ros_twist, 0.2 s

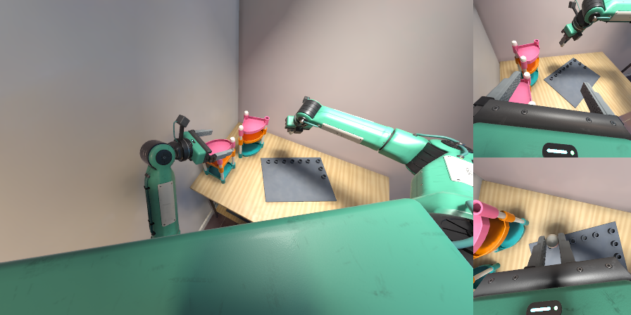R 649 -379 1059, 42 -11 -90, -23 -97 1, 23. L 493 -1 1216, 46 -77 -44, -86 -51 0, 110. Base. Camera 125 -13 1651, 55 -8 -83, -15 -99 0

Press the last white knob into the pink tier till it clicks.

right_twist: {linear: {x: 0.140, y: 0.164, z: 0.098}, angular: {x: 0.00, y: -0.01, z: 0.34}}
right_gripper: {position: 0.000}
left_twist: {linear: {x: 0.000, y: 0.000, z: 0.000}, angular: {x: 0.00, y: 0.00, z: 0.00}}
left_gripper: {position: 0.110}
cmd_vel: {linear: {x: 0.000, y: 0.000}, angular: {z: 0.00}}
